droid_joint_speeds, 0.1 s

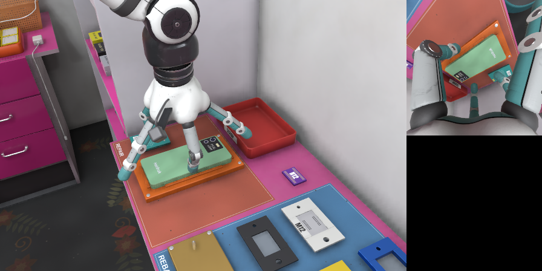R joints -10 25 109 8 46 -93, 553 112 79, -1 10 -99, -12 99 10, 90, tips 0 -53 146, 113 -37 129, 31 43 146, -31 43 146, -113 -37 129. Torso joints 662. Base. Camera 476 -384 491, 18 76 -62, 96 -29 -7

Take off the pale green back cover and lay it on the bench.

[0.01, 0.04, 0.01, 0.01, -0.05, -0.02, 0.43, 0.000, 0.000, 0.000, 0.000, 0.000, 0.000, 0.000, 0.000, 0.000, 0.000, 0.000, 0.000, 0.000, 0.000, 0.000, 0.000, 0.000, 0.000, 0.00]
